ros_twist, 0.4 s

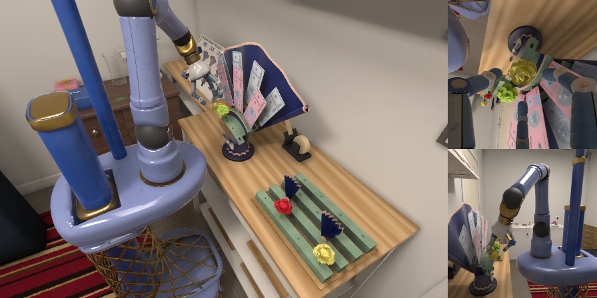R 360 174 263, 28 -38 -88, 95 1 30, 68, tips 0 -42 146, 36 21 146, -36 21 146. Base. Camera -6 -645 754, 34 68 -65, 89 -46 -2

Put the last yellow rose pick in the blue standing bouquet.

twist: {linear: {x: -0.045, y: -0.117, z: 0.076}, angular: {x: 0.11, y: 0.06, z: 0.03}}
gripper: {position: 0.068}
thumb: {thumb_x: 0.000, thumb_y: 0.000, thumb_z: 0.000}
index: {index_x: 0.000, index_y: 0.000, index_z: 0.000}
middle: {middle_x: 0.000, middle_y: 0.000, middle_z: 0.000}
cmd_vel: {linear: {x: 0.000, y: 0.000}, angular: {z: 0.000}}
